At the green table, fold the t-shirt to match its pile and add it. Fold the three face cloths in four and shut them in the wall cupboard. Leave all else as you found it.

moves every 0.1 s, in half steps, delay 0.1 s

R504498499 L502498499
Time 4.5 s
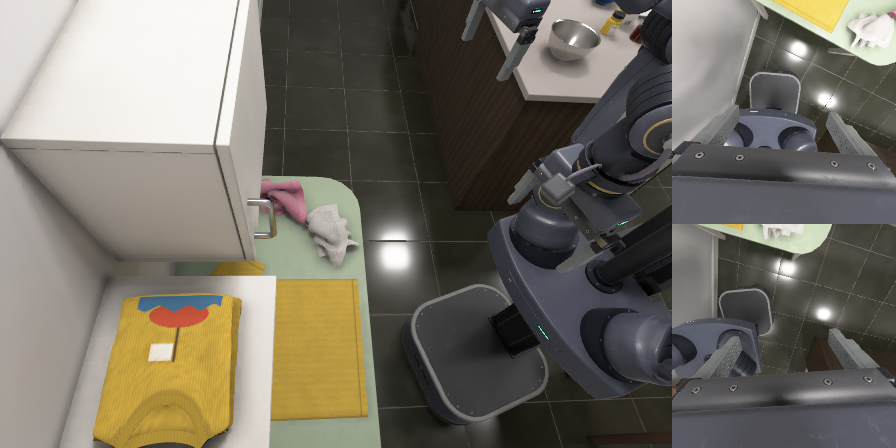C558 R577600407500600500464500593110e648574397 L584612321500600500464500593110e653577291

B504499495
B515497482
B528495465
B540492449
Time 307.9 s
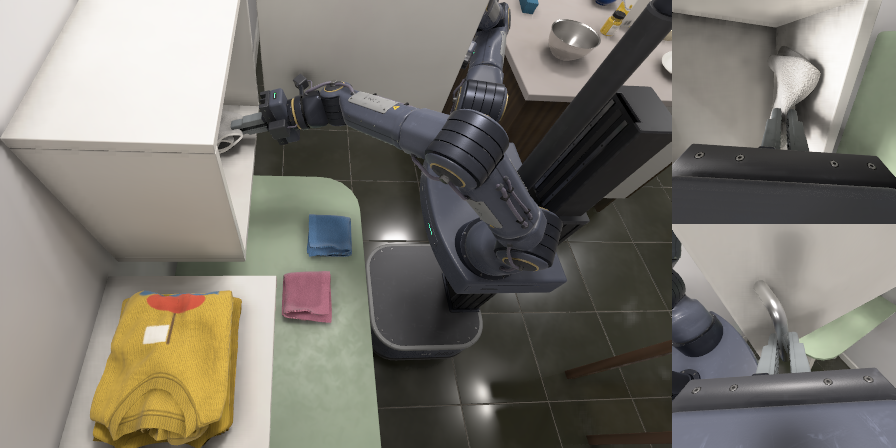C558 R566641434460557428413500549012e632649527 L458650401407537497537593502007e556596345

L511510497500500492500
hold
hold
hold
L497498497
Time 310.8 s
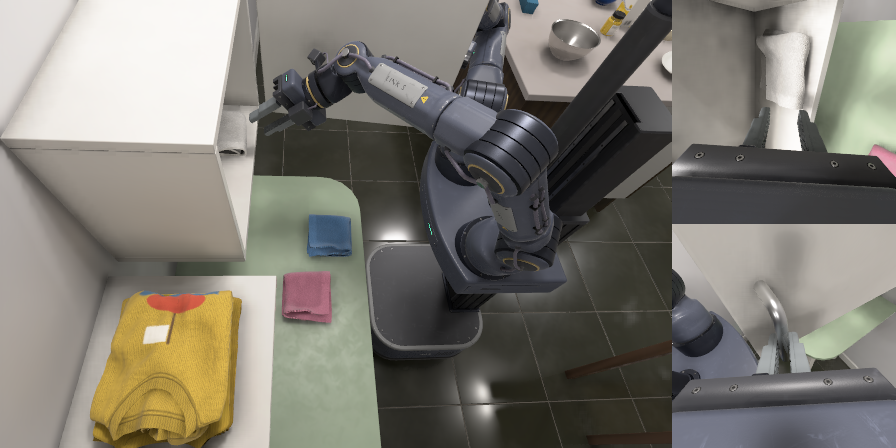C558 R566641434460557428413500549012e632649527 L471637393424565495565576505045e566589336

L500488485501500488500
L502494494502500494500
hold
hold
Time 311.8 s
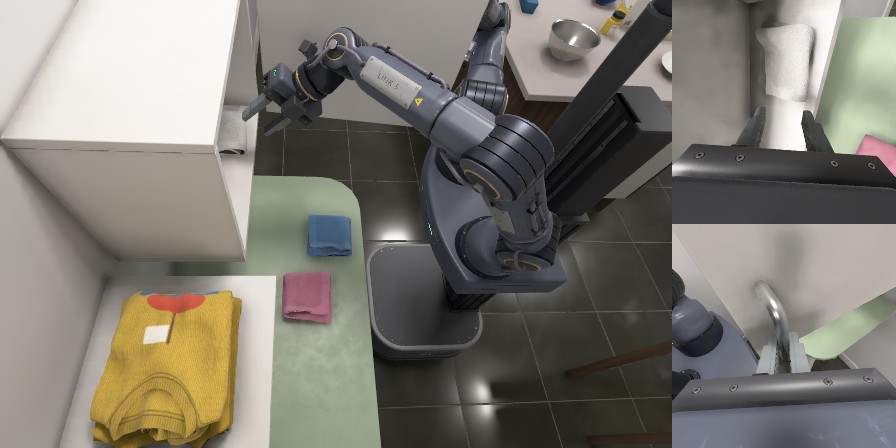C558 R566641434460557428413500549012e632649527 L471636391427569495568573505045e566589335

L515518452500500508500
L518520445500500508500
L520522441500500508500
L518522445499500510500
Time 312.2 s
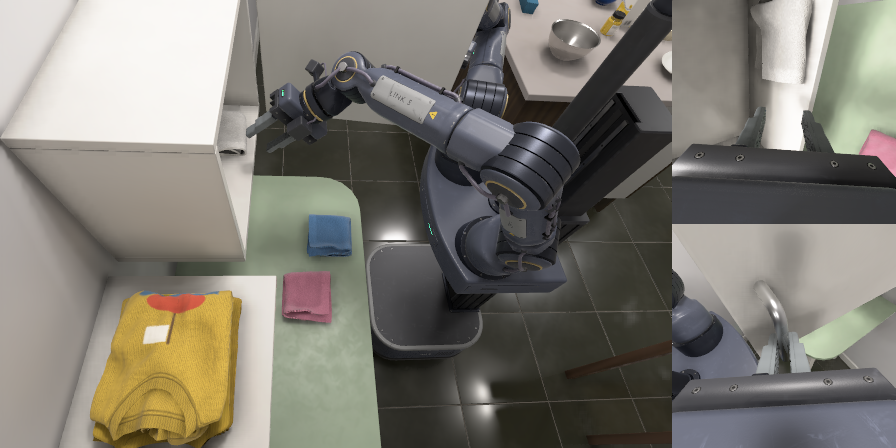C558 R566641434460557428413500549012e632649527 L474640381424564495564577504045e573586328

L518522445499500510500e531492469
L519522443499500510500
L519522443500500508500
L516520453500500506500
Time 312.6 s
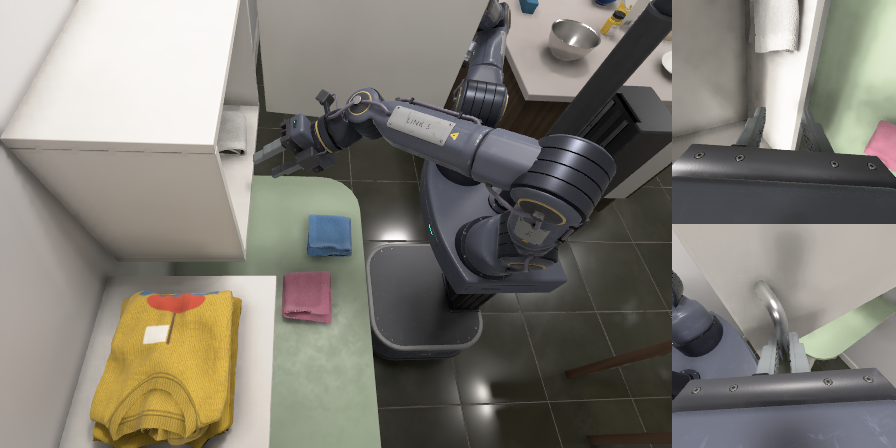C558 R566641434460557428413500549012e632649527 L477646369419558495558581504045e580584322

L510512470498500506500
L506506483
hold
hold
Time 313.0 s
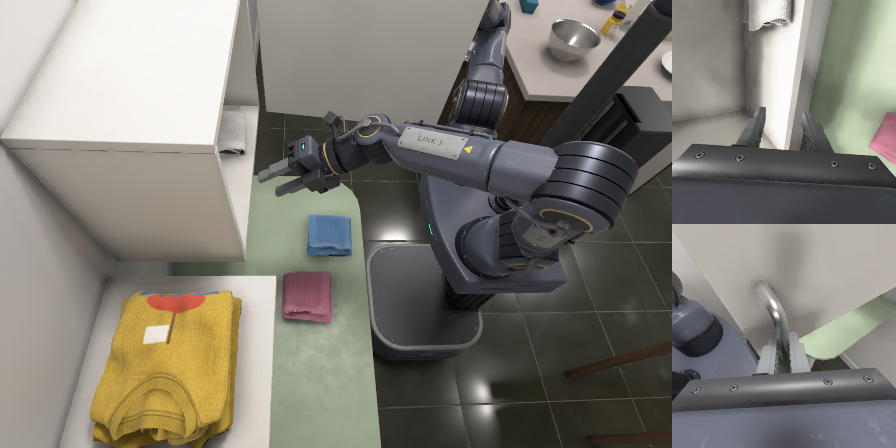C558 R566641434460557429413500549012e632649527 L479648363417555494555583504045e582583320

hold
hold
hold
L501500498
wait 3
L507512496503494497500
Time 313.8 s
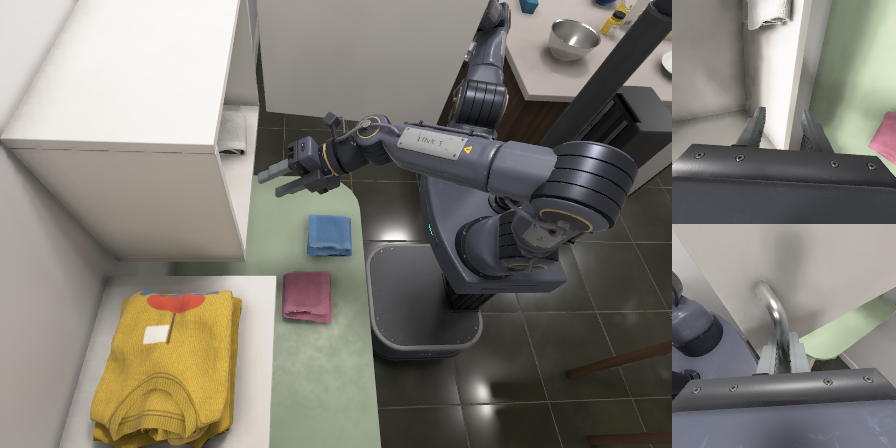C558 R566641434460557429413500549012e632649527 L479649363417556494555583504045e582584321

L515528491504486493500
L524544486503480488500
L530556481504474485500
L532562481506472483500
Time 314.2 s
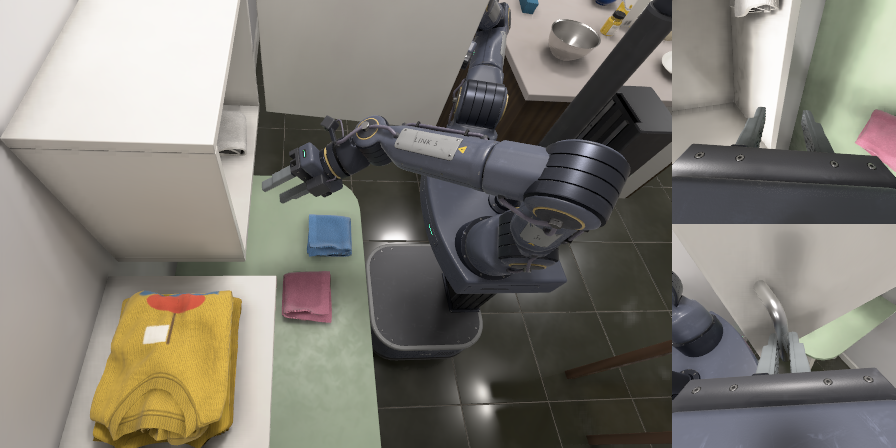C558 R566641434460557429413500549012e632649527 L483656361422561486560579512045e579585322

L534564482507472481500
L534564482507472481500
L534562482506472483500
L534562482505472483500
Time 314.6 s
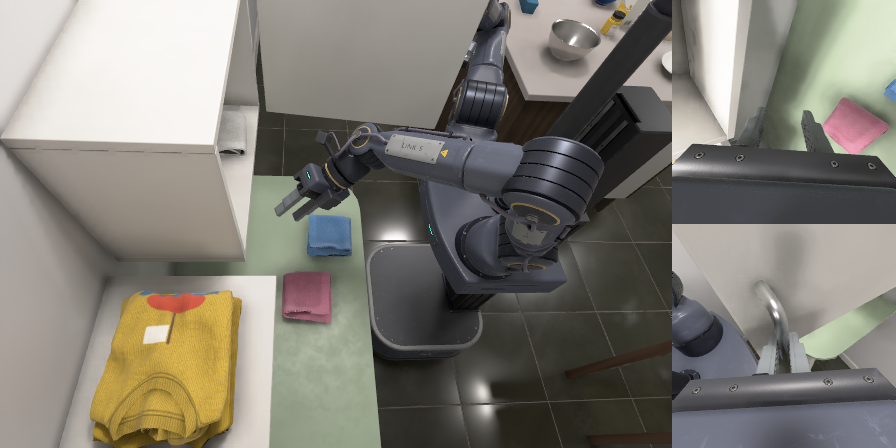C558 R566641434460557429413500549012e632649527 L489670358436572474566569530045e572587325

L533560484506470483500
L524550488510470486500
L515538491511470490500
L510534492512468493500
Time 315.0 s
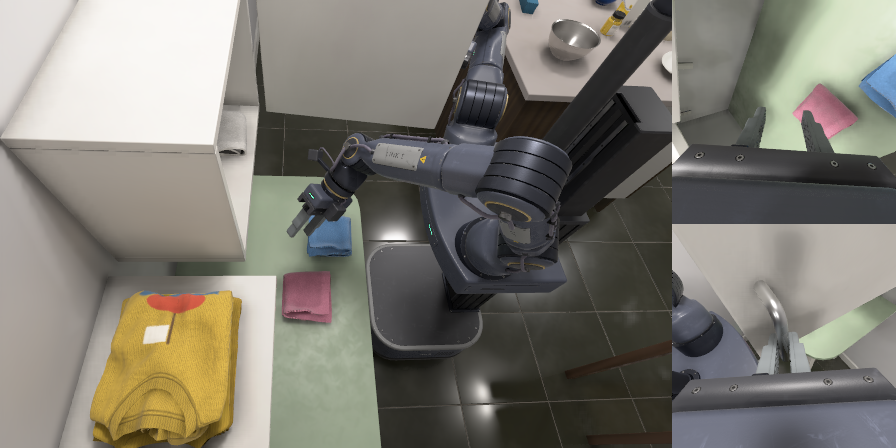C558 R566641434460557429413500549012e632649527 L495682355451580466564560548045e566590328

L510534492512468495500
L510532492512470495500
L512534495512470493500
L510532492512468493500e476522496
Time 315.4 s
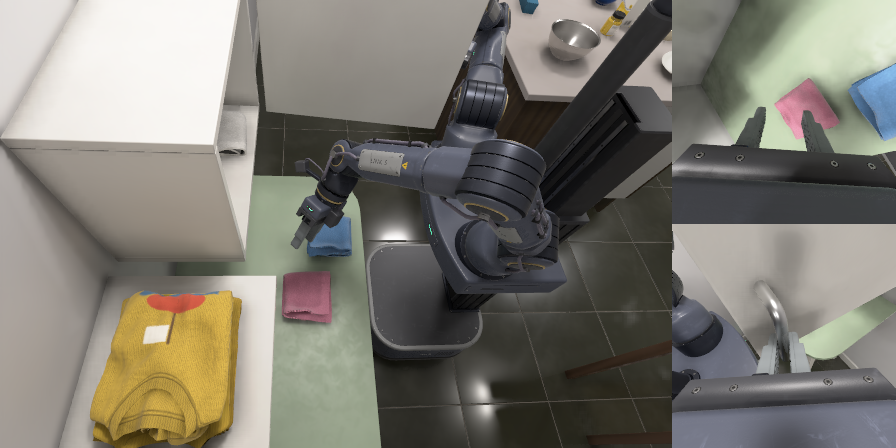C558 R566641434460557429413500549012e632649527 L497690354464585463553552567045e560594329

L510532492512470495500
L510534494512470495500
L510532494512470495500
L512532495512468495500
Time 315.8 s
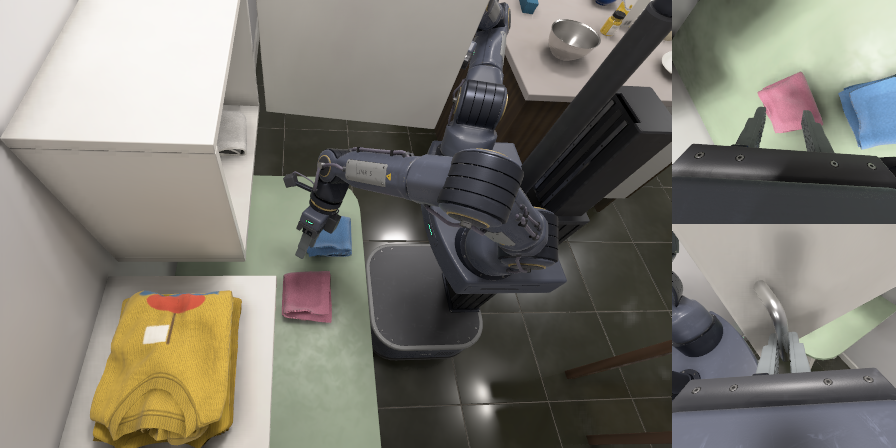C558 R566641434460557429413500549012e632649527 L498698353477590464537543582045e556599329

L511534497514468493500
L509534496512470493500
L510532494512470495500
L511532497512470495500
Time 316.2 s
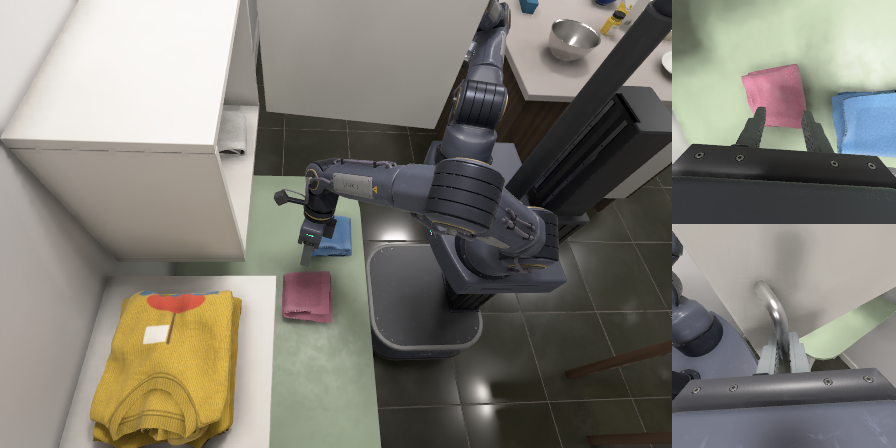C558 R566641434459557429413500549012e632649527 L500705352489594468518533593045e552603328

L509532496512470495500
L509536496512474495500
L507540498509480496500
L504546499507490498500
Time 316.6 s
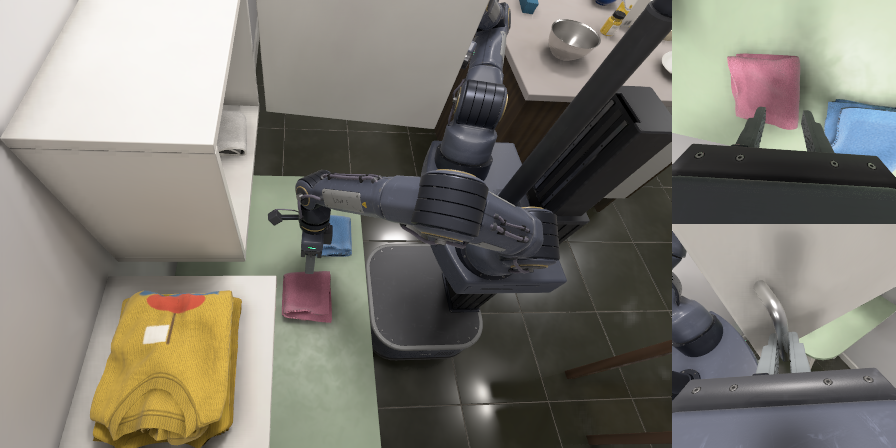C558 R566641434459557429413500549012e632649527 L502713351499597475499525597045e548608326

L502548499
L502536499502500501500e485522496
L502520499
L502508499
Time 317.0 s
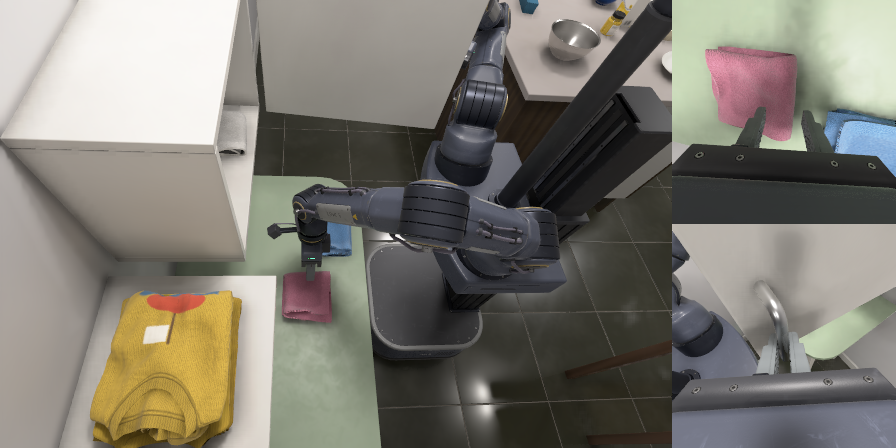C558 R566641434459557429413500549012e632649527 L502722351501597477496523597045e545612326

hold
hold
L503504497
L503510495
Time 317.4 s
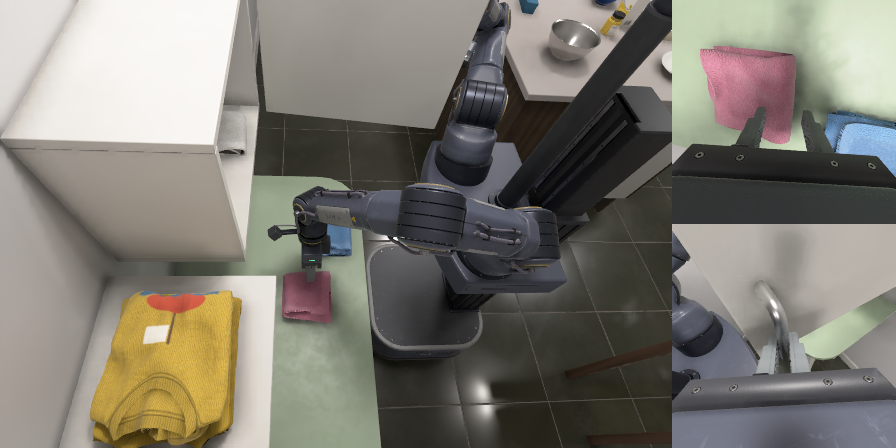C558 R566641434459557429413500549012e632649527 L502723351501597477496523597045e545613326

L504516493500502500500
L504520491500504500500
L504518493
L501514496
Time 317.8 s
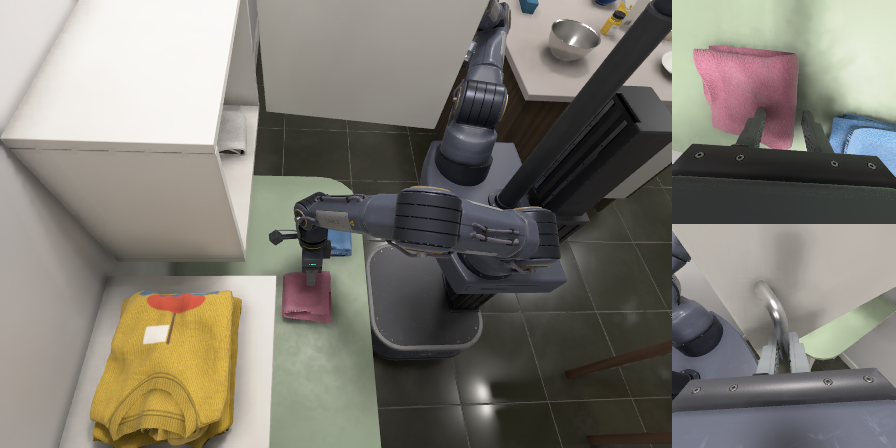C558 R566641434459557429413500549012e632649527 L503727350500597477498523597045e543615326

L500512500
L502514501
L502510499
L501504498500500500495
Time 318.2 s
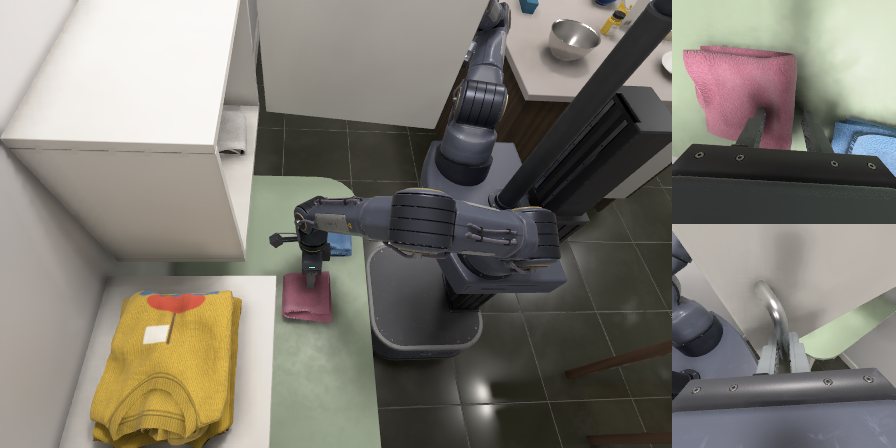C558 R566641434459557429413500549012e632649527 L503730350500597477498523597045e542616326

L501502496498500501500
L502502494494500500489
L502500492492500500500
L503500490492500500485
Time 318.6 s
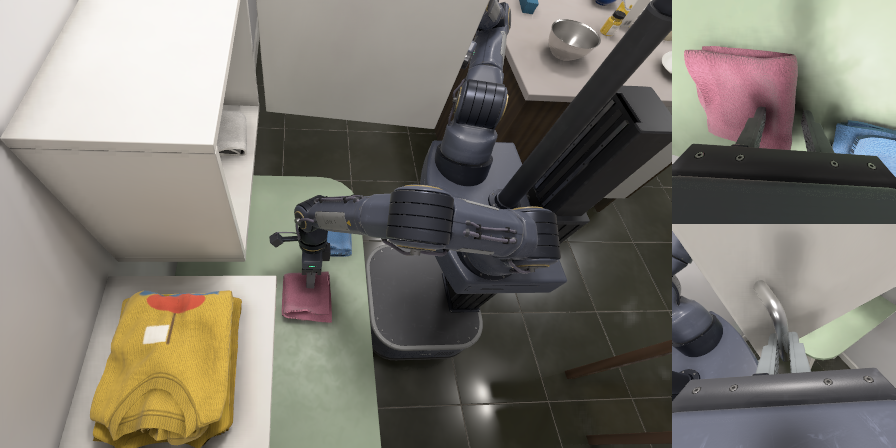C558 R566641434460557429413500549012e632649527 L503730349500596473498527596035e542616328

L502500492490500499500
L502502492489500501493
L503502490489500501500
L502500492488500499495
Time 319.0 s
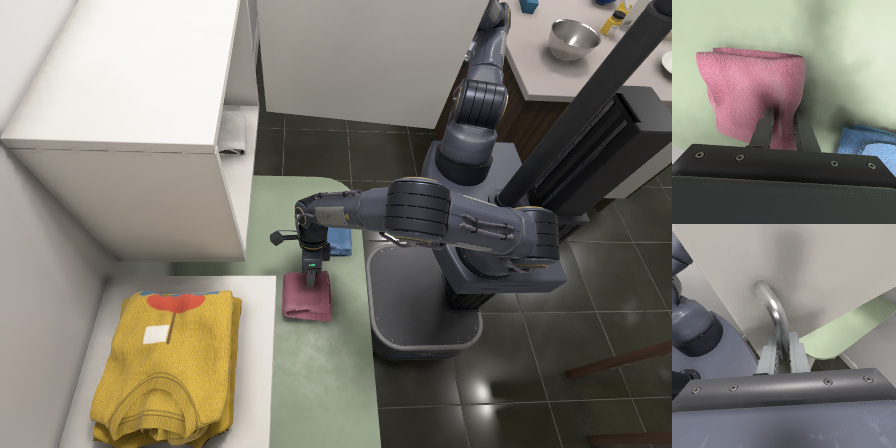C558 R566641434460557429413500549012e632649527 L503730348500594466498534594025e541616332

L502500492488500499500
L502500492487500501496
L502502492487500501500
L502502492488498499491
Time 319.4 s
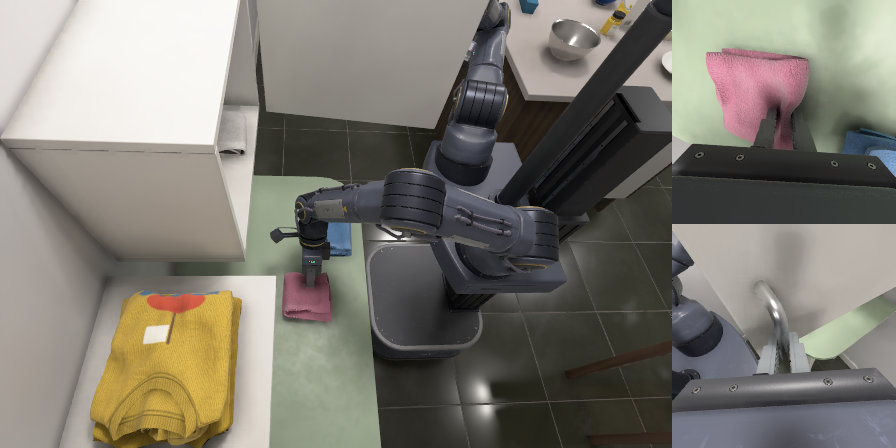C558 R566641434460557429413500549012e632649527 L503730347500590457498543590018e540617337

L502500494488500499491
L503502495490500499493
L503502497494500500494
L503504497498500501495
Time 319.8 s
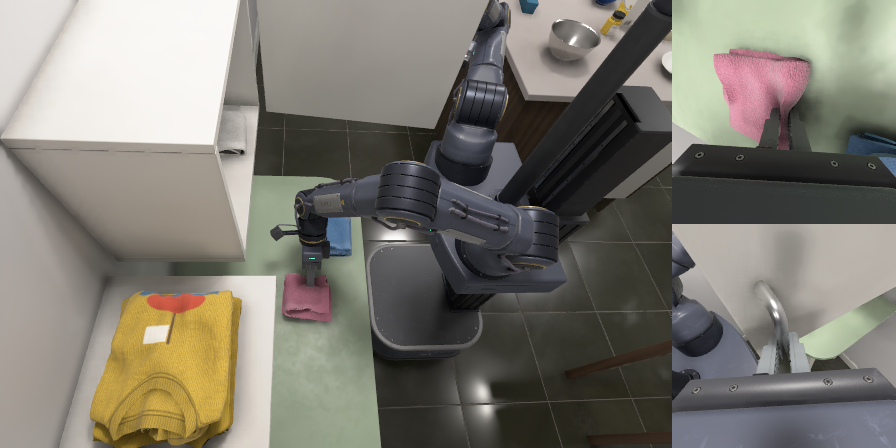C558 R566641434460557429413500549012e632649527 L503729346501587450498550587010e539618341

L503504497500500500495
L502504499500500500495
hold
hold
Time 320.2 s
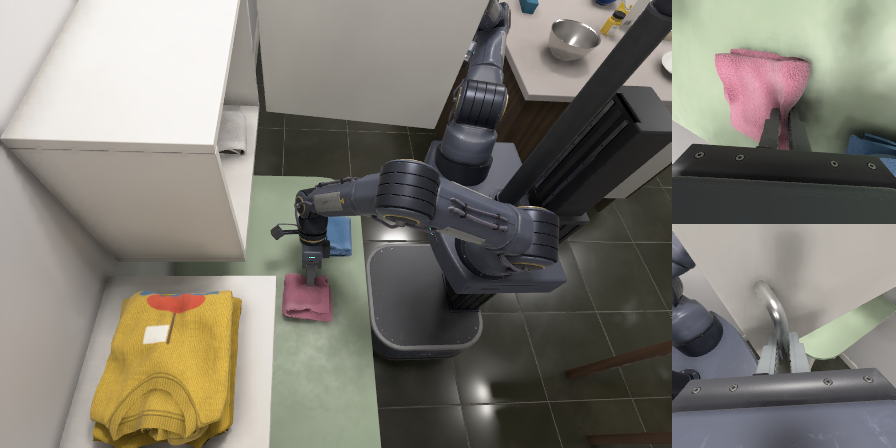C558 R566641434460557429413500549012e632649527 L503729346500586449498551586010e539618341

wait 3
L503494497
L503482497
L503466495500498500500e510484486
L502452494498498499500
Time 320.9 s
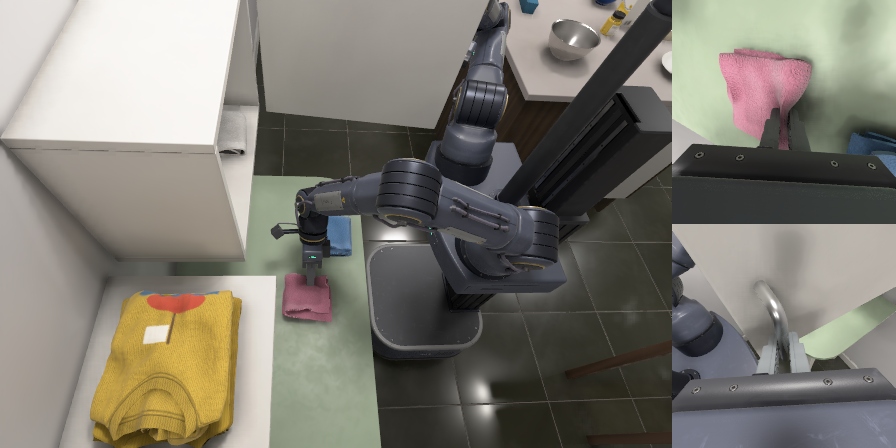C558 R566641434460557429413500549012e632649527 L503727346500586450498550586009e540616340

L502442494496504499500
L503434497494512500500
L505422497494522500500
L506414500492528500500
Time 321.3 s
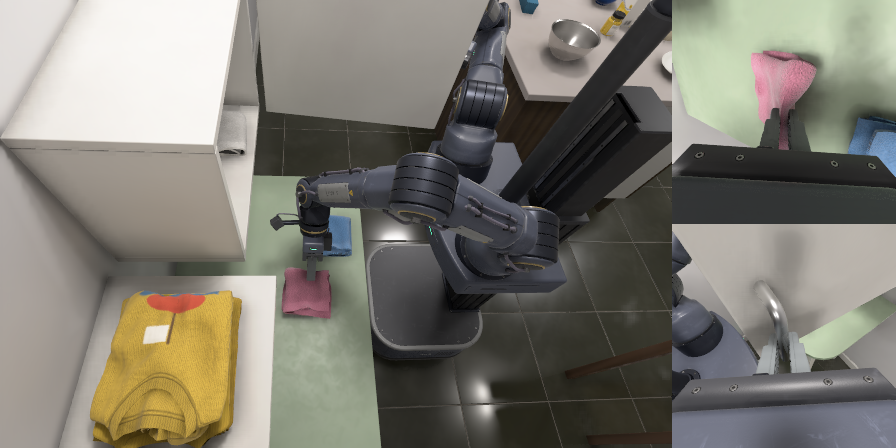C558 R566641434460557429413500549012e632649527 L503714345497585447503553585009e547607338

L504416501489532501500
L503420505489534503500
L502430507491532504500
L500434508493534504500
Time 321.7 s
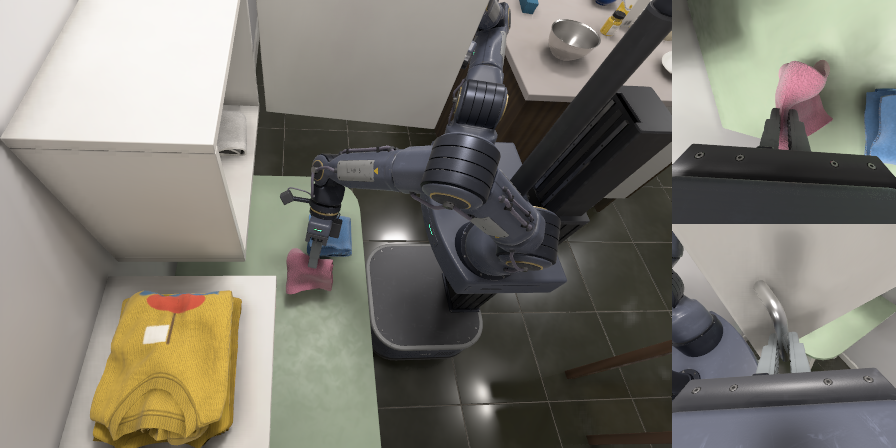C558 R566641434460557429413500549012e632649527 L503696346483581444521559578009e557596337

L500438508492534506500e541468484
L502438509490534506500
L502438509491534504500
L501438511493532504500
